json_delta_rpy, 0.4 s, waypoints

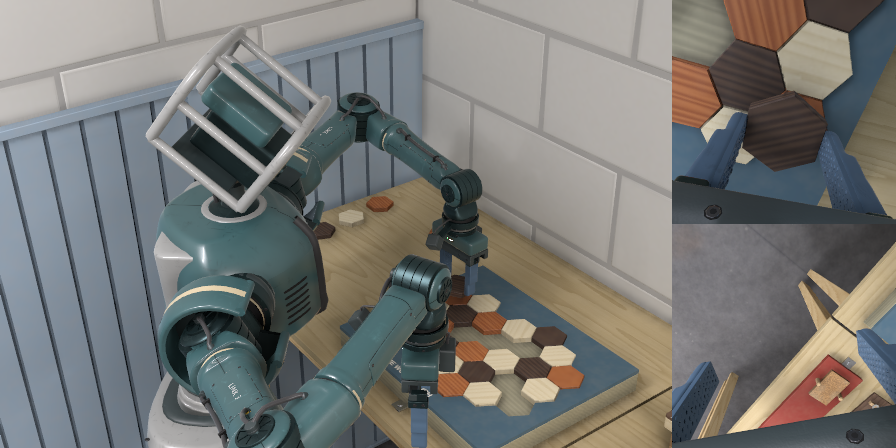R 331 -252 264, 0 0 -100, 0 100 0, 110. L 378 312 98, -1 1 -100, -68 73 2, 57. Base. Camera 373 -1259 1153, -13 85 -51, 99 12 -4

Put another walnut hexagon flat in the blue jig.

{"right": {"position": {"x": -0.1, "y": 0.0, "z": 0.1}}, "left": {"position": {"x": 62.5, "y": -107.1, "z": 10.4}, "rotation": {"roll": -0.2, "pitch": -0.7, "yaw": 23.7}, "grip": 0.43}, "base": {"forward": -0.1, "left": -0.2, "turn_left": 0.0}}
